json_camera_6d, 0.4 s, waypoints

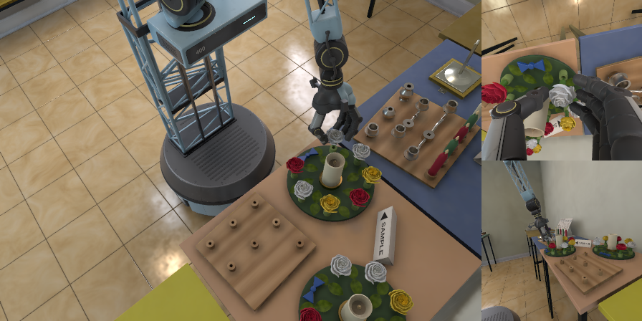R 283 -82 1116, 20 72 67, 90 -40 16, 47, tips 0 -35 176, 30 28 177, 0 36 178, -30 28 177. Camera 1825, -9 -53 -84
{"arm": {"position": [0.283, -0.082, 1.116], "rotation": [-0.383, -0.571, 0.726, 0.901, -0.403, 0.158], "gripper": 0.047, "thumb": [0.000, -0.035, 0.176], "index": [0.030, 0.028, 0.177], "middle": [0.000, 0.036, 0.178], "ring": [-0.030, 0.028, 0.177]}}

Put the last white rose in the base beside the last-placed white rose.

{"arm": {"position": [0.285, -0.073, 1.129], "rotation": [-0.382, -0.571, 0.727, 0.901, -0.403, 0.158], "gripper": 0.032, "thumb": [0.000, -0.029, 0.175], "index": [0.030, 0.029, 0.177], "middle": [0.000, 0.027, 0.177], "ring": [-0.030, 0.028, 0.177]}}
